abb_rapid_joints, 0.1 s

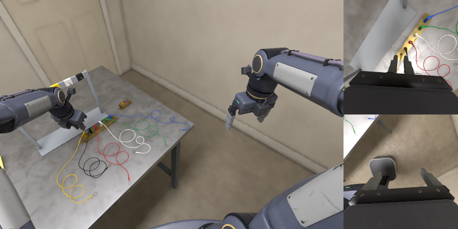R joints 9 2 -5 103 -20 71 -8, 366 -358 1069, 0 0 -100, 0 -100 0, 110. L joints 2 48 -1 73 -20 47 -19, 629 233 914, 22 -6 -97, -44 -90 -4, 16. Torso joints 528. Camera 49 -21 1540, 65 -17 -74, -26 -97 0
T_ROB_R: MoveAbsJ [9.1,2.1,-4.7,103.4,-20.4,70.8,-7.7], vmax, fine, tool0;
T_ROB_R: g_MoveTo 110.0;
T_ROB_L: MoveAbsJ [2.1,47.9,-1.0,73.1,-20.2,46.6,-19.0], vmax, fine, tool0;
T_ROB_L: g_MoveTo 16.4;
Set_torso [527.9];

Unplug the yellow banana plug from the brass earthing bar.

T_ROB_L: MoveAbsJ [8.8,49.9,5.7,70.9,-19.1,48.9,-35.2], vmax, fine, tool0;
